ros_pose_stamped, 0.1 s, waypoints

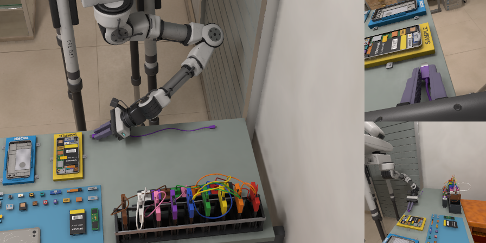R 438 -134 25, -16 -83 -53, -98 18 0, 15. Base. Camera 1721 -283 1624, -60 22 -77, 31 95 3
pose: {position: {x: 0.4382, y: -0.1336, z: 0.0251}, orientation: {x: 0.559, y: -0.673, z: 0.309, w: 0.373}}
gripper: {position: 0.0147}
base: {forward: 0.0000, left: 0.0000, turn_left: 0.000}

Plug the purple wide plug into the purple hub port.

pose: {position: {x: 0.4485, y: -0.1255, z: 0.0407}, orientation: {x: 0.553, y: -0.673, z: 0.316, w: 0.376}}
gripper: {position: 0.0000}
base: {forward: -0.0001, left: -0.0001, turn_left: -0.001}
